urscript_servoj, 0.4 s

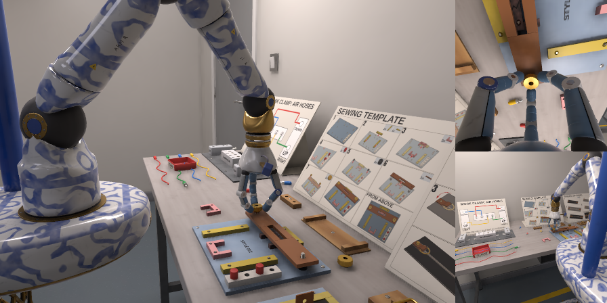R joints 28 36 34 113 -31 40 -114, 482 0 51, 0 0 -100, -77 64 0, 28, tips 0 -22 146, 18 11 146, -19 11 147. Torso joints 535. Base. Camera 177 -697 360, 31 93 -22, 95 -32 0
servoj([0.4819, 0.6268, 0.6009, 1.9775, -0.5421, 0.7035, -1.9905])
rq_move(205)
set_thumb([0.000, -0.022, 0.146])
set_index([0.018, 0.011, 0.146])
set_middle([-0.019, 0.011, 0.147])
set_torso([0.535])
set_base([0.000, 0.000, 0.0000])

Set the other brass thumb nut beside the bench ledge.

servoj([0.3212, 0.5768, 0.3966, 1.9771, -0.3593, 0.6569, -1.3099])
rq_move(195)
set_thumb([0.000, -0.025, 0.146])
set_index([0.021, 0.012, 0.146])
set_middle([-0.021, 0.012, 0.147])
